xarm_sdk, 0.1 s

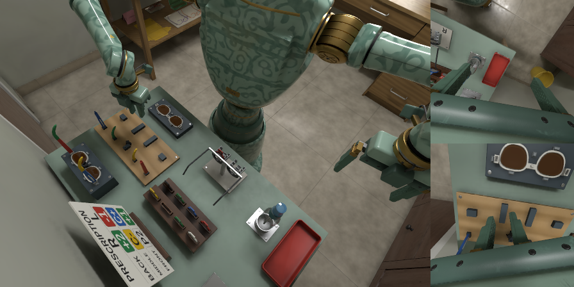R 429 -224 96, 0 0 -100, -16 99 0, 26. L 398 434 310, 0 0 -100, 0 100 0, 110. Base. Camera 736 235 759, -45 -22 -86, -53 85 6
right.set_servo_cartesian([429.5, -224.1, 96.1, 180.0, 0.0, -170.7])
right.set_gripper_position(204)
left.set_servo_cartesian([397.6, 434.0, 310.0, -179.9, 0.0, -180.0])
left.set_gripper_position(850)
base.move(0.0, 0.0, 0.0)

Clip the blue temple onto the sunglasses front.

right.set_servo_cartesian([460.3, -263.2, 110.2, 179.9, -0.2, -178.8])
left.set_servo_cartesian([397.8, 434.1, 309.7, -180.0, 0.0, -180.0])
base.move(-0.1, 0.1, 0.0)
